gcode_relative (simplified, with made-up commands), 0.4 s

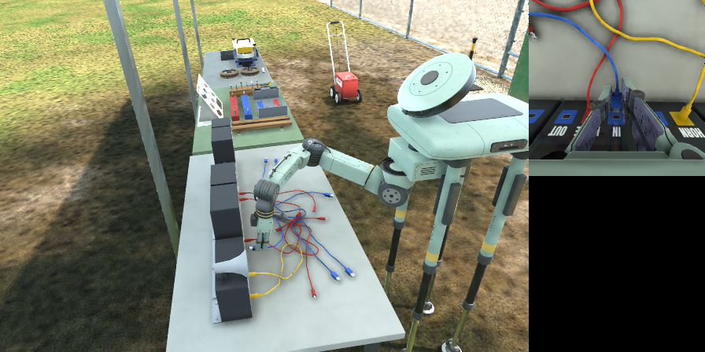R 777 93 882, 16 0 -99, -1 100 0, 15. Base. Camera 820 1087 1808, -7 -85 -53, -99 12 -7

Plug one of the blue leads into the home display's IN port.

G91 G1 X13.6 Y0.4 Z2.7 A0.0 B0.8 C0.2 S8.3
